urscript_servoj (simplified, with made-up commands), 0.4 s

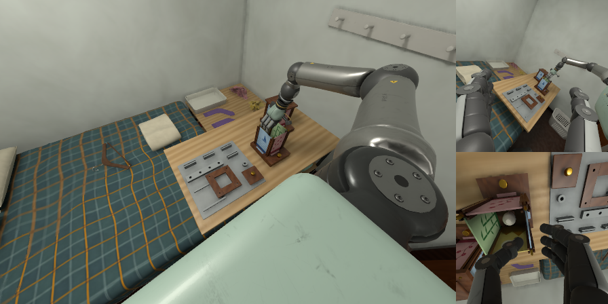R joints 96 77 -114 77 -65 11 7, 488 -586 250, 13 10 -99, 7 99 11, 28, tips 0 -24 145, 23 22 146, 0 22 147, -23 23 146. L joints -9 134 -65 130 77 42 -157, 374 316 559, 51 -85 -9, -78 -51 38, 126, tips 0 76 145, 23 -74 147, 0 -74 147, -23 -74 147. Torso joints 906. Base. Head -35 53. Camera 114 -43 844, 49 -34 -80, -57 -82 0
right: servoj([1.6708, 1.3449, -1.9832, 1.3525, -1.1311, 0.1850, 0.1147])
right: rq_move(198)
right: set_thumb([0.000, -0.024, 0.145])
right: set_index([0.023, 0.022, 0.146])
right: set_middle([0.000, 0.022, 0.147])
right: set_ring([-0.023, 0.023, 0.146])
left: servoj([-0.1509, 2.3407, -1.1277, 2.2749, 1.3429, 0.7359, -2.7446])
left: rq_move(0)
left: set_thumb([0.000, 0.076, 0.145])
left: set_index([0.023, -0.074, 0.147])
left: set_middle([0.000, -0.074, 0.147])
left: set_ring([-0.023, -0.074, 0.147])
set_torso([0.906])
set_base([0.000, 0.000, 0.0000])
set_head([-0.6093, 0.9265])

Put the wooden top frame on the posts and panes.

right: servoj([1.6385, 1.3195, -1.9246, 1.6463, -1.1608, 0.0618, 0.3949])
right: rq_move(125)
right: set_thumb([0.000, -0.044, 0.145])
right: set_index([0.023, 0.042, 0.147])
right: set_middle([0.000, 0.041, 0.147])
right: set_ring([-0.023, 0.043, 0.146])
left: servoj([-0.1553, 2.3364, -1.1268, 2.2742, 1.3404, 0.7351, -2.7517])
set_torso([0.908])
set_base([0.000, 0.000, -0.0001])
set_head([-0.6069, 0.9254])
